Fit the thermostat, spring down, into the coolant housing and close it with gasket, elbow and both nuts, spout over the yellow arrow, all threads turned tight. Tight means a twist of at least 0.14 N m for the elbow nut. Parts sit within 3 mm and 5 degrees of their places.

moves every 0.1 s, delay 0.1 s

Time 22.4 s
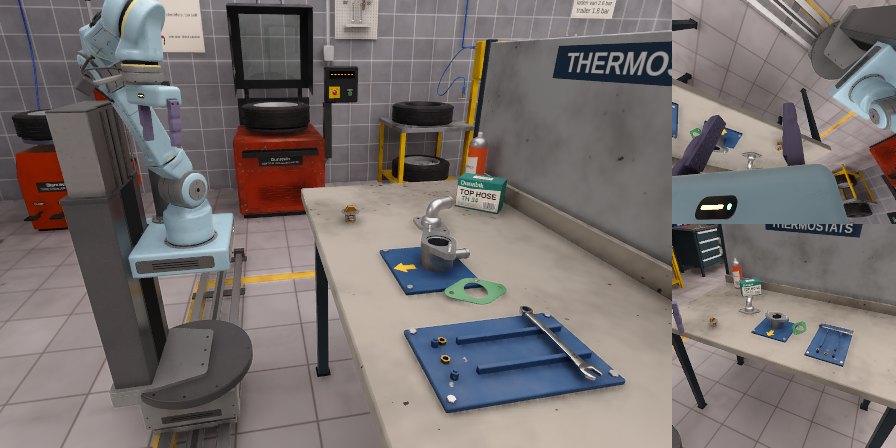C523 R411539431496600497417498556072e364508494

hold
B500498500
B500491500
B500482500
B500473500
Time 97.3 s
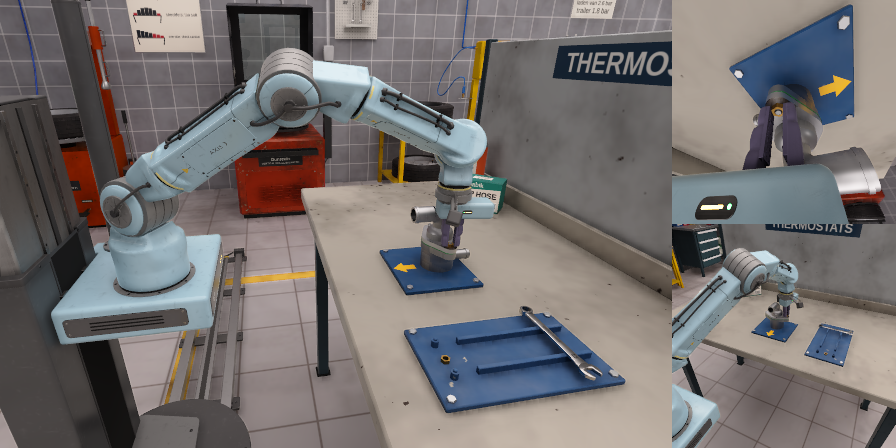C523 R556593430501600501402500520012e480514416

R501501503500553501500
R502501502500553501500
R502501502500553501500
R502501502500554501500
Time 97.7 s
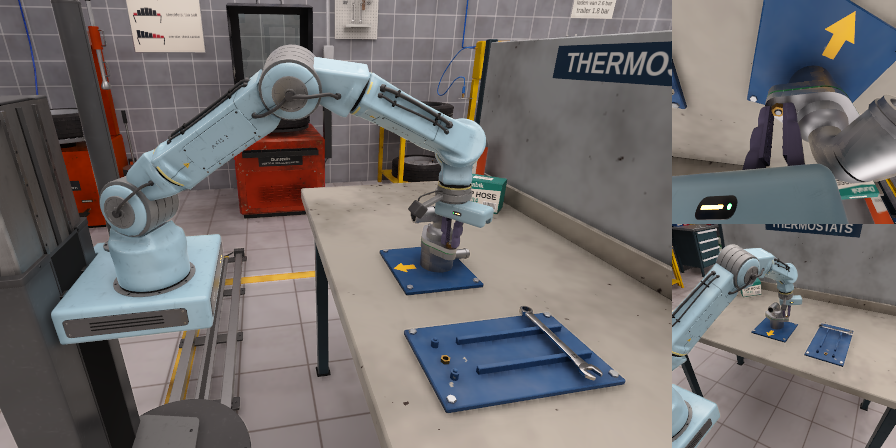C523 R556593431501600500447500585012e480512423

R503501501500555501500e503501512
R503501500500554501500
R503501500500554501500
R502502499500555501500
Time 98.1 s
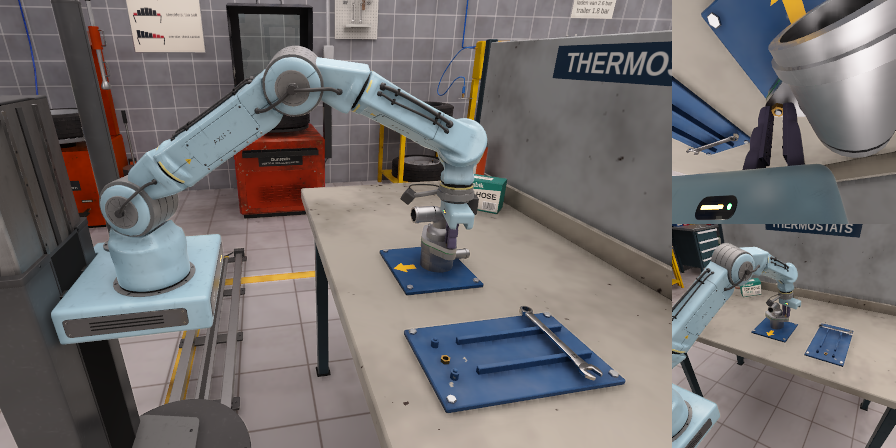C523 R557593431501600500517500599012e481512427

R502502499500557501500
R502502499501555501500
R501502498501556501500
R501502499500547501500
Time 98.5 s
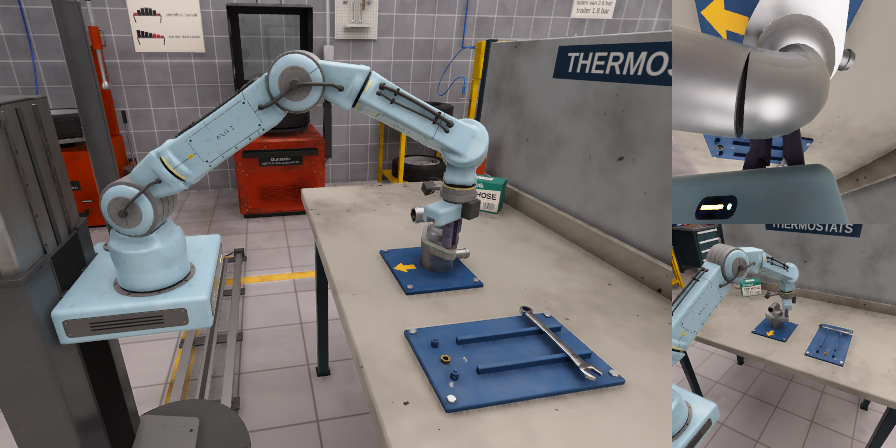C523 R559593430501600500590500543012e482513435

R500502499500532501500
R500502500500519500500
hold
hold
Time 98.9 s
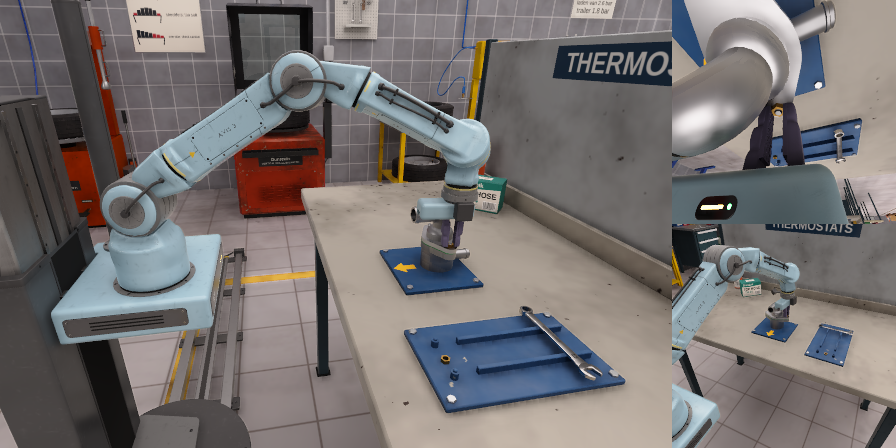C523 R559593430500600499600500502012e482513437

R500502501500500500510
R500502501500500500508
hold
hold
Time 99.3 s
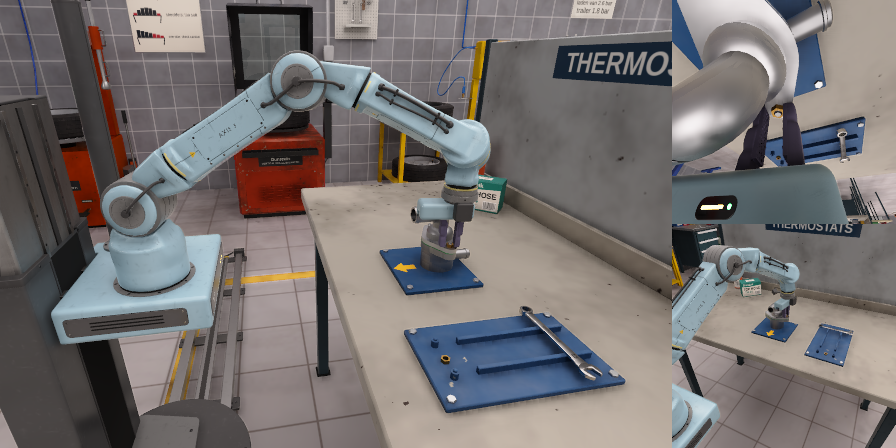C523 R559593430500600499600500501020e482514438

R499500500501499500500
R500500501501485500500
R501499503500462500500e501501488
R501499504499449500500
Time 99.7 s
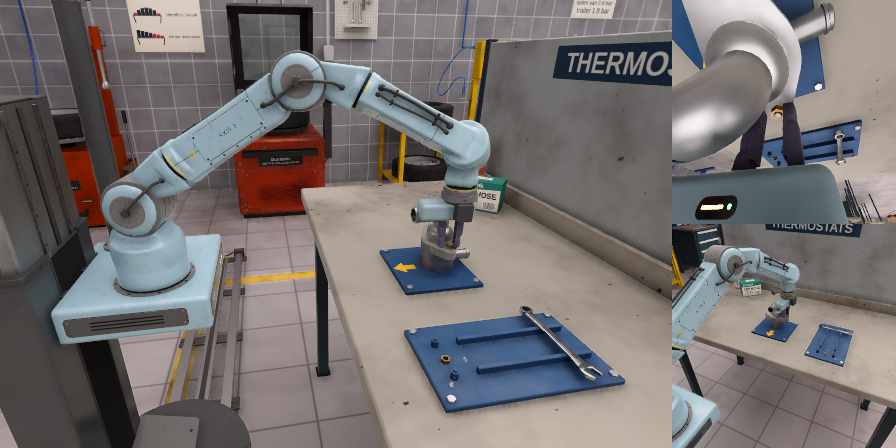C523 R559593430500600500598500518020e482514435

R500500504500444500500
R498500504500443500500
R496500502500445499500
R496499502500445499500
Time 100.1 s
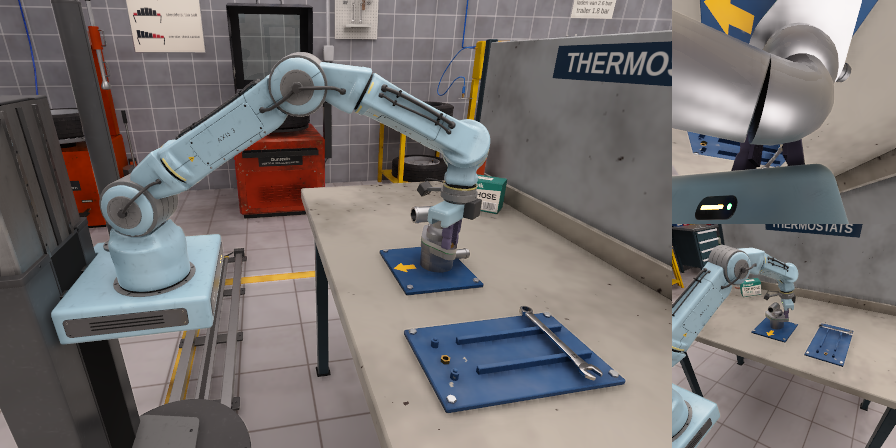C523 R558593432500600500552500585020e482513429

R496499501500445500500
R496500500500446500500
R496501499500455500500
R497500498500466499500
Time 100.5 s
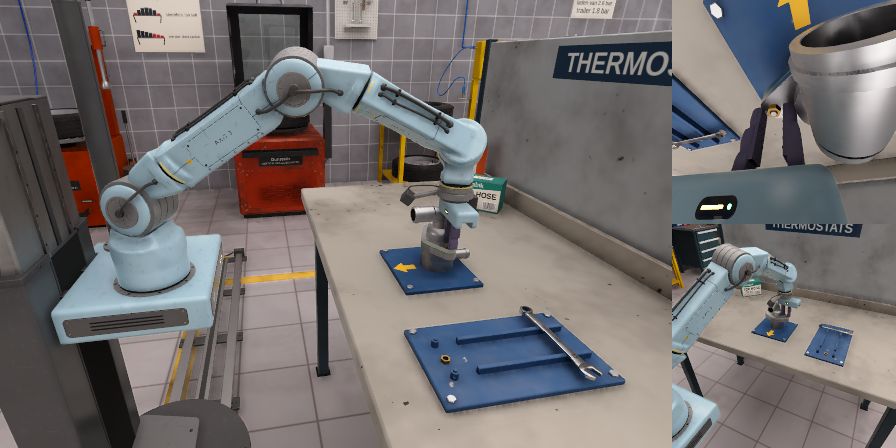C523 R557593432500600500483500598020e481513425

R499500497500479499500
R500500498500490500480e500502493
R501501498
hold
